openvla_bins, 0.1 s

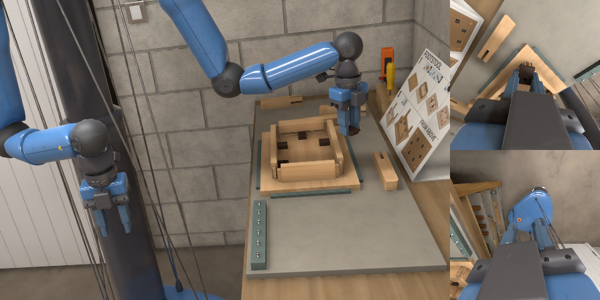R -243 172 1049, 14 89 44, -99 17 -3, 40. L 336 -59 1269, 13 89 44, -87 32 -39, 27. Base. Camera 753, -13 -89 -44

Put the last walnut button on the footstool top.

128 128 128 128 128 128 108 123 124 137 124 104 116 1 128 128 128
